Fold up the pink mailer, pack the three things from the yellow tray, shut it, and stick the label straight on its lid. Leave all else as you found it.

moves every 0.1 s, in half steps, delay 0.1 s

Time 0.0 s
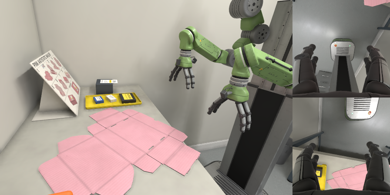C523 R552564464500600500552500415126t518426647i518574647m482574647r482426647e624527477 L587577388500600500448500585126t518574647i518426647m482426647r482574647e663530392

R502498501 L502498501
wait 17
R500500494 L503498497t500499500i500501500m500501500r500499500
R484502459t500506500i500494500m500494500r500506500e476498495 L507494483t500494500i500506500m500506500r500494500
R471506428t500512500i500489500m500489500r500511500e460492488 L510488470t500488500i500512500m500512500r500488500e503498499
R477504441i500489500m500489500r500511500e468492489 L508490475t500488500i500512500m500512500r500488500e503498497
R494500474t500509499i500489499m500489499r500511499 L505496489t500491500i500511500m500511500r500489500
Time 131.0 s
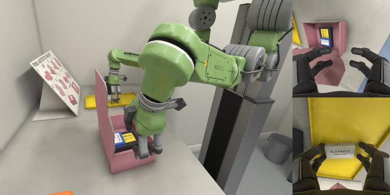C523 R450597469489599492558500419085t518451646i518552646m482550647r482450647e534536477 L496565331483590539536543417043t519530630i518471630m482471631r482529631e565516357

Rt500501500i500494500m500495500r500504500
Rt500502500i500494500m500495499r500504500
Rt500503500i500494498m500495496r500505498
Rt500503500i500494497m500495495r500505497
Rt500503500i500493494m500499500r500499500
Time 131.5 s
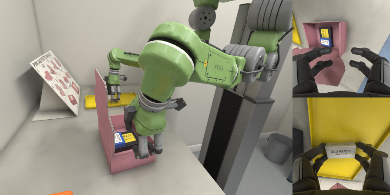C523 R450597469489599492558500419075t518454646i518544645m482543645r482455646e534536477 L496564331483590539536543417043t519530630i518471630m482471631r482529631e565516357

Rt500501499i500499500m500498500r500502500
Rt500503500i500495501m500493500r500509500
Rt500507500i500490502m500487498r500516499
Ri500489500r500514499
Rm500489499
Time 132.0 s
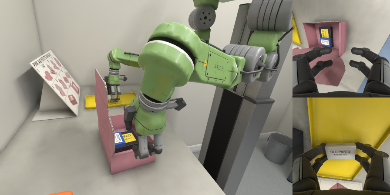C523 R450597469489599492558500419071t518455646i518542644m482542644r482456645e534536477 L496564331483590539536543417043t519530630i518471630m482471631r482529631e565516357

Rm500489499r500512499
R502498500
R502486500
R502470502
R502446502
R502426500
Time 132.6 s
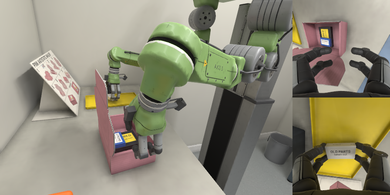C523 R450593469489599492558500419070t518455646i518541644m482542644r482456645e534534477 L496565331484590539536543417043t519530630i518471630m482471631r482529631e565516357

R502414500
R502418500
R502448502
hold
hold
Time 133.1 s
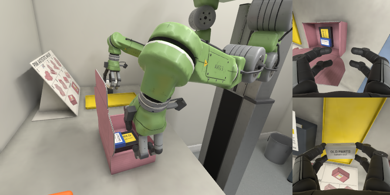C523 R450576469488599492558500419070t518455646i518541644m482542644r482456645e533528477 L496564331483590539536543417043t519530630i518471630m482471631r482529631e565516357

hold
R501492472500502500500
R500482442500504500500
R498474415500506500500
R501474404500506500500
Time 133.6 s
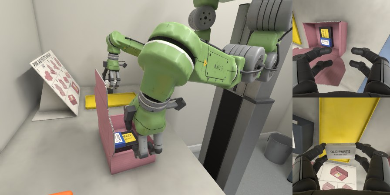C523 R449574462489599493557500418070t518455646i518541644m482542644r482456645e532526474 L496564331484591539536542417043t519530630i518471630m482471631r482529631e565516357

R510478397498508500500
R522484398498510500500
R532490401498512500500
R540494401500512500500
R544496404500510500500
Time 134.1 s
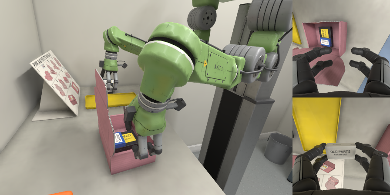C523 R454570435488599494549500413070t518455646i518541644m482542644r482456645e533523464 L496565331484590539536543417043t519530630i518471630m482471631r482529631e565516357

R546498404498510500500
R550500404498508500500
R551500407498506500500
R555502409
R559504411
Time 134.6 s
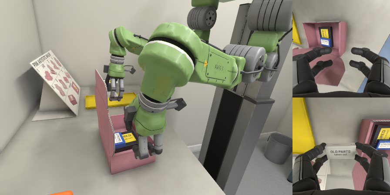C523 R466570409487599495542500409070t518455646i518541644m482542644r482456645e538521455 L496565331484590539536543417043t519530630i518471630m482471631r482529631e565516357

R561506414
R559506413498502500500
R559506413
R557512413
R550524417
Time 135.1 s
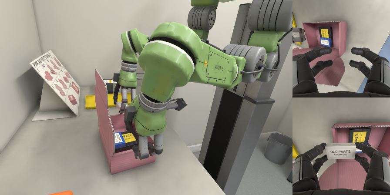C523 R481572386487599495541500409070t518455646i518541644m482542644r482456645e541520445 L496565331484590539536543417043t519530630i518471630m482471631r482529631e565516357

R542538426500500500500
R530554445
R518564464
R508564485
R502554498
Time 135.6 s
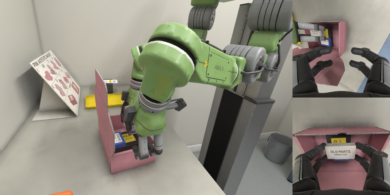C523 R490585370488599495541501409070t518455646i518541644m482542644r482456645e541523436 L496565331483590539536543417043t519530630i518471630m482471631r482529631e565516357

R500538504
R499524506
R500510504
hold
hold
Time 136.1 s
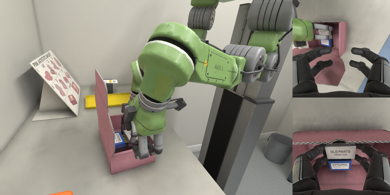C523 R489592370487599495541500409070t518455646i518541644m482542644r482456645e541525437 L496565331483590539536543417043t519530630i518471630m482471631r482529631e565516357

Rt500504500i500493500m500492499r500509499
Rt500501500i500498500m500497500r500503500
Rt500499500i500500501m500500501r500500501
Rt500499500i500501502m500501502r500499501
Rt500498500i500502502m500502502r500498501
Rt500497500i500502502m500502502r500498501
